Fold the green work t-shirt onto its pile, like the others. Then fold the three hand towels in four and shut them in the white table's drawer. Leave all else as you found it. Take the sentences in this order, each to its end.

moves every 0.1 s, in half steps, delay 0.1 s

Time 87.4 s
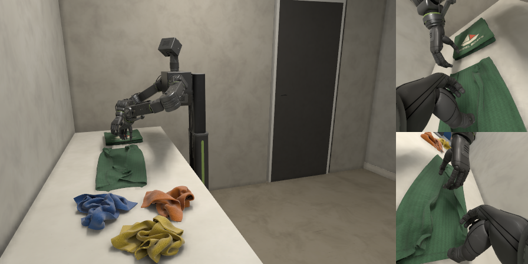C514 R364613705500600501476501403052t513507604i518572605m503572605r489572602l477574592e374571802 L387613671506600494572491431043t512488604i518433605m503432606r489432602l476430592e462549620

R509500484 B500494500
R508500488 B501495500
R506498489 B501495500
R506498491 B501496500
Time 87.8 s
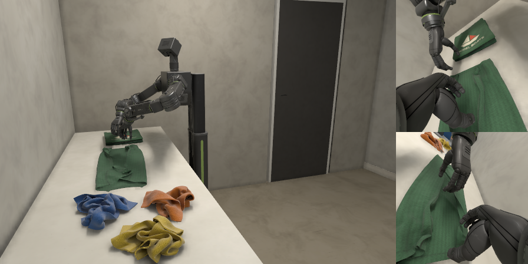C514 R364613704500600501476501403052t513507604i518572605m503572605r489572602l477574592e373572802 L386613673506600494572491431043t512488604i518433605m503432606r489432602l476430592e461549623

R505498493 B500497500
B500497500
R504498499
hold
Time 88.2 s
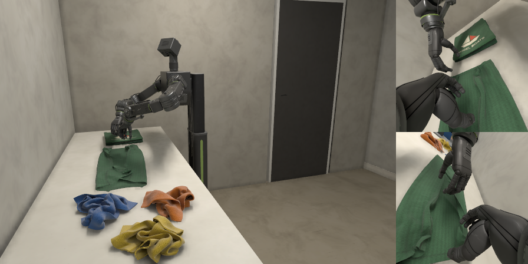C514 R364613704500600501476501403052t513507604i518572605m503572605r489572602l477574592e372572802 L386613675506600494572491431043t512488604i518433605m503432606r489432602l476430592e461549624

hold
hold
R494498499500498500500t500499500i500501500m500501500r500501500l500501500 L501498516500502500500t500501500i500499500m500499500r500499500l500499500
R484498499500496500500t500498500i500502500m500502500r500502500 L500498533500506502500t500503500i500498500m500498500r500497500l500498500
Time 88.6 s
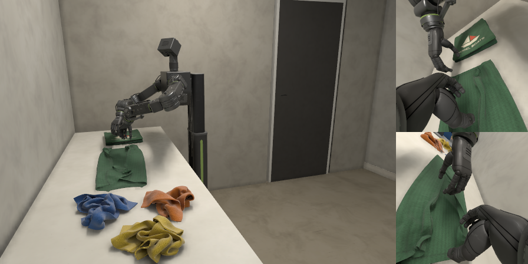C514 R364613704500600501476500403052t513507604i518572605m503572605r489572602l477574592e372572802 L386613675506600494572491431043t512488604i518433605m503432606r489432602l476430592e461549624

R471500495500492500500l500501500 L500500555502510502500
R460502491498488500500t500498500i500502500m500502500r500502500l500501500 L499504569505514503500i500498500m500498500l501498500
R448506486498486500500 L500508586505520503500t501504500i500496500m500497500r500497500l501497500
R444510482498482500500t500498500i500502500m500502500r500502500l500502499 L500514594505522505500t501502500i500498500m500498500r500498500l500498500
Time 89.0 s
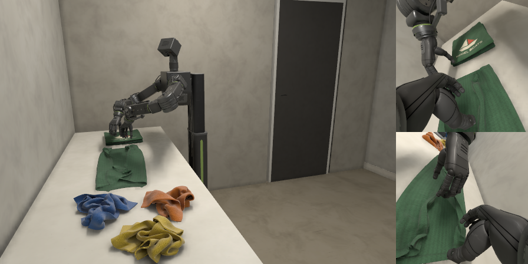C514 R360613703500600501480501402056t513505604i518573605m503574605r489574602l477576592e371571800 L385614682505600495569493428047t512491604i518431605m503430605r489430602l476428592e457551625

R441514481500482500500t500498500 L500518596507524505500t500505500i500495500m500495500r500496500l500497499
R445518480500480500500t500497500i500503500m500503500r500503500l500503499 L501524591507526505500t500502500i500498500m500498500r500498500l500499500
R450524481498480500500i500502500m500502500 L499528582507526505500t500505500i500495500m500495500r500495500l500496499
R456532482498478500500t500497500i500503500m500503500r500503500l500504498 L500534571505526505500t500502500i500498500m500498500r500498500l500498499
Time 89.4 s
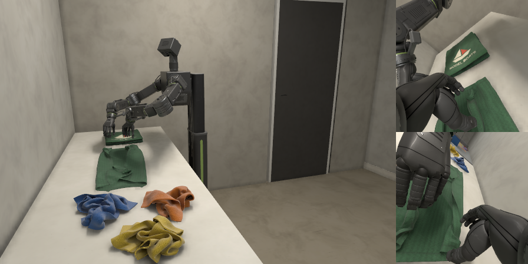C514 R351615700500600501489501401059t513504605i518575605m503575605r489576602l477575592e370569794 L385616695502600497560496420055t513494604i518427605m503427606r489427602l477425592e450558629

R462544485498480502500l500502499 L501542557503522504500t500504500i500496500m500496500r500496500l500497499
R471552485500482502500l500502499 L500548545502520502500i500498500m500498500
R480550490500484502500 L500544531500516500500t500503500i500498500m500497500
R488542492500488500500 L500536522500512500500l500498499
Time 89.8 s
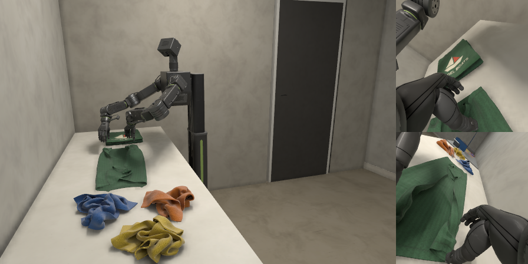C514 R343623697500600500502500400065t513501605i518578606m503578605r489579602l477577591e372569786 L385623707500600500547500412063t513498604i518423605m503423606r489422602l477422591e444564633

R493526497 L502524512m500499500
hold
hold
hold
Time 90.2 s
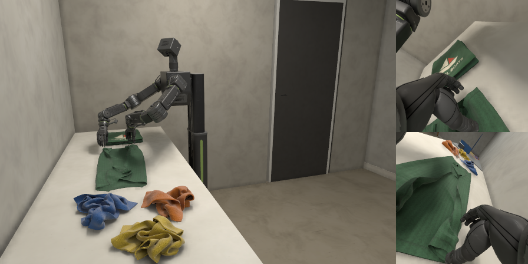C514 R341628695501600500508500400066t513500605i518578606m503578605r489579602l477578591e374570781 L385628709500600500542500409066t512500604i518422605m503421606r489422602l477422591e442566635

hold
R502498502
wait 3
R500504502 L502504502
R502512502498498502500 L502512500
R504522499 L502524500500502500500
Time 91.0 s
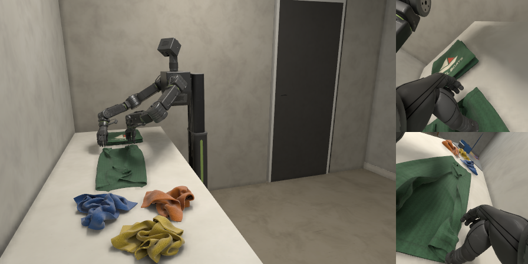C514 R341629695500600500508500400066t513500605i518578606m503578605r489579602l477578591e374570781 L385629709500600500542500409066t512500604i518422605m503421606r489422602l477422591e442567635

R506530499500496502500 L502532498e497506505
R508536498500496500500 L504538497e497508505
R507538497500494500500 L505538495
R507532497 L504532497
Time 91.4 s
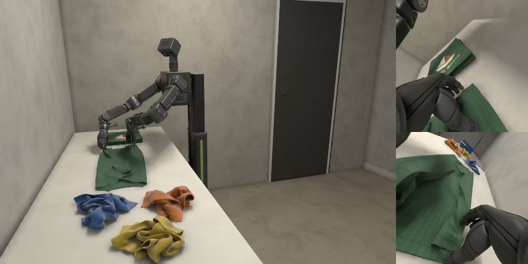C514 R342634695500600500510500401066t513500605i518578606m503578605r489579602l477578591e376572778 L385634709500600500541500409066t512500604i518422605m503421606r489422602l477422591e442568636

R506524499 L504524499
R504514501 L502514502500500502500
L502506502
hold
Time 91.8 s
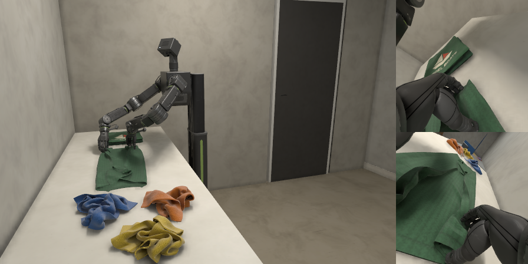C514 R342638694500600500511500401066t513500605i518579605m503578605r489579602l477578591e378573775 L385638708500600500541500409066t512500604i518422605m503421606r489422602l477422591e442569637

hold
hold
hold
hold
L501500504
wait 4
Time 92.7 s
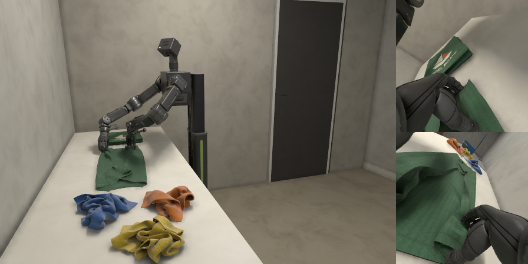C514 R342638694500600500511500401066t513500605i518579605m503578605r489579602l477578591e378573775 L385639708500600500541500409066t512500604i518422605m503421606r489422602l477422591e442569637

hold
R503500504 L502500502
R503502504 L502502502
Ri500500499 L502504502
R502502502 L500506502
R502502502 L500506502
L501506504
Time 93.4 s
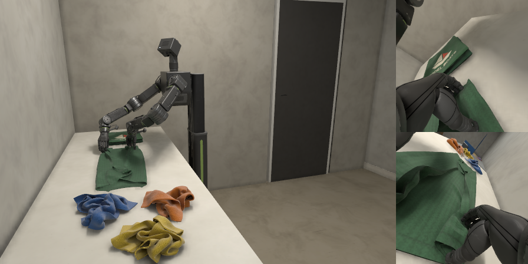C514 R342639694500600500511500401066t512500605i518579605m503579605r489579602l477578591e378574775 L385639708500600500541500409066t512500604i518422605m503421606r489422602l477422591e442570637

R502502502i500499501 L503506504
L502506502
R503502504 L502504502
R501502504t500502500i500497500m500498500r500498500l499500500 Lt500497500i500502500m500502500r500502500l499500500
